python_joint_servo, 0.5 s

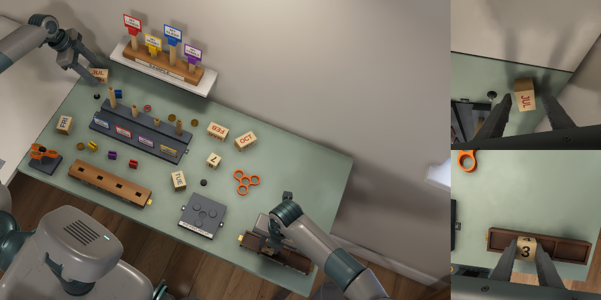R joints 115 70 -123 135 -91 77 -118, 417 -356 816, 0 0 -100, 0 -100 0, 35. L joints 87 52 -95 63 119 -68 116, 744 405 812, 18 -47 -87, 93 37 0, 60. Torso joints 581. Base. Camera -94 -286 2269, 46 11 -88, 39 -92 9
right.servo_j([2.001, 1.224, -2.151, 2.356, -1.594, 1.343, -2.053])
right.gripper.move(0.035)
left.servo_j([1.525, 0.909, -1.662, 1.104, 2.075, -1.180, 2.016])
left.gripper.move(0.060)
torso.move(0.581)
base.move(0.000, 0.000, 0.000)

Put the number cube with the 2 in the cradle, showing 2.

right.servo_j([2.000, 1.224, -2.152, 2.355, -1.595, 1.340, -2.054])
right.gripper.move(0.000)
left.servo_j([1.508, 0.903, -1.659, 1.101, 2.072, -1.164, 2.012])
